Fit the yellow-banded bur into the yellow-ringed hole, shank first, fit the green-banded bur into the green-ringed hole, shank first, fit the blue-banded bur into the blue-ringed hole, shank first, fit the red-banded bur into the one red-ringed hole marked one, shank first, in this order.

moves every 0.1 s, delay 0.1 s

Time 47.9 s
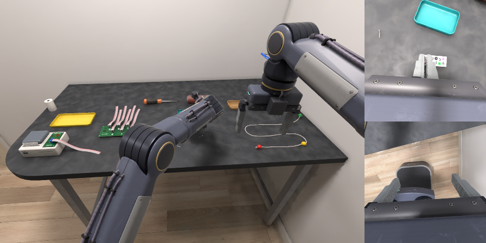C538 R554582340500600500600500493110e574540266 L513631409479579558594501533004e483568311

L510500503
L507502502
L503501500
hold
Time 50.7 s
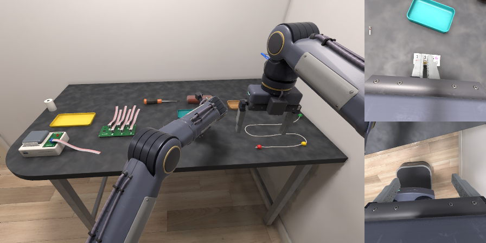C538 R554582340500600500600500493110e574540266 L517633410479579558594500534007e486573312

L498493501
L493494503
L490496504
L492498504
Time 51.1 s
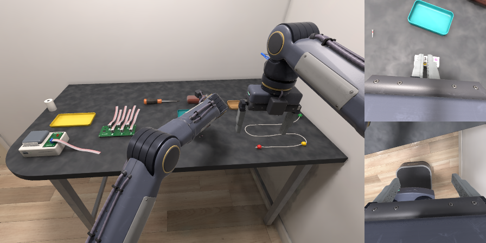C538 R554582340500600500600500493110e574540266 L516631411479579558594500534007e485572313

L496500502
L498500500
hold
hold
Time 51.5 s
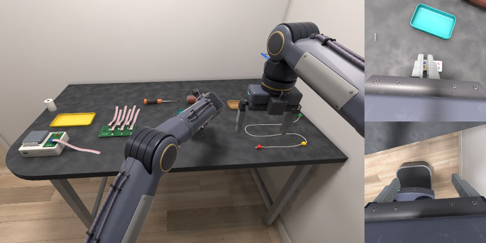C538 R554582340500600500600500493110e574540266 L514631412479579558594500534007e484572313

L499501499
L499503499
L499505499
L499505500
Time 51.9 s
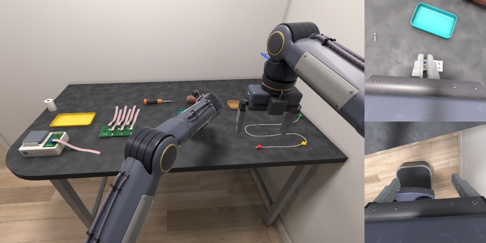C538 R554582340500600500600500493110e574540266 L514632412479579558594500534007e484572313

L499503500
L499502499
hold
L499499499500500500493
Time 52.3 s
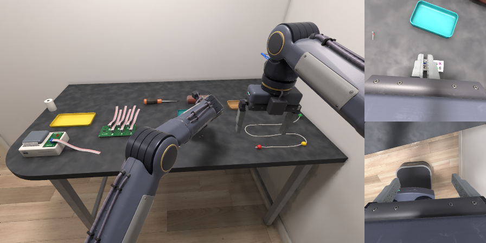C538 R554582340500600500600500493110e574540266 L514633412479579558594500534007e484573313

hold
hold
hold
hold
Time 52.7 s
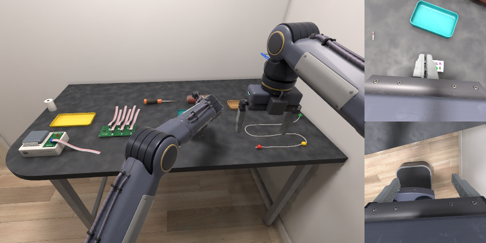C538 R554582340500600500600500493110e574540266 L513633413479579558594500534004e484573313

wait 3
L499498499
L499495499
L499492499
L501491499
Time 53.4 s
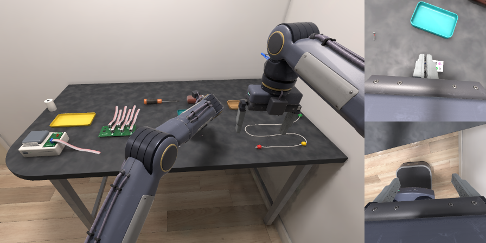C538 R554582340500600500600500493110e574540266 L513632412479579558594500534004e484573313

L505492499
L510495498
L514497498
L515499498
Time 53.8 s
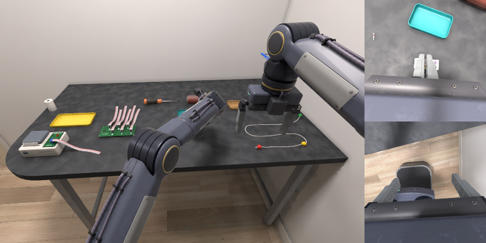C538 R554582340500600500600500493110e574540266 L516630412479579558594500534004e485573313

L511501498
L506502499
L502501499
hold
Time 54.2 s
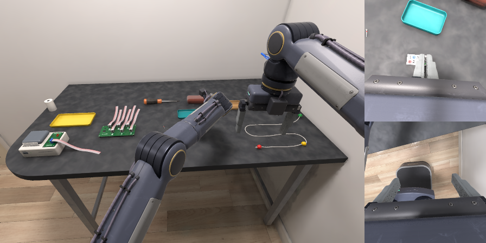C538 R554582340500600500600500493110e574540266 L521630412479579558594500534004e488577314

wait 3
L499500499
hold
L499501499
L499502499
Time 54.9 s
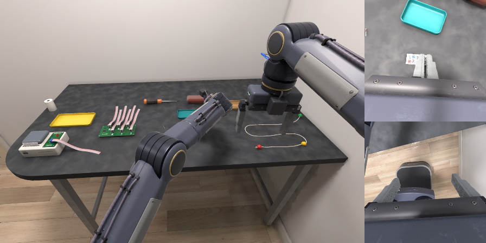C538 R554582340500600500600500493110e574540266 L521631412479579558594500534004e489577314

L499502499
L499502499
L499502499
L499502499
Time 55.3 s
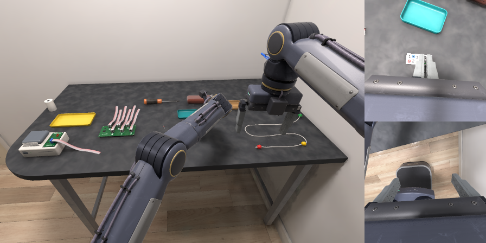C538 R554582340500600500600500493110e574540266 L521632412479579558594500534004e489577314

L499502499
L499502499
L499502499
hold
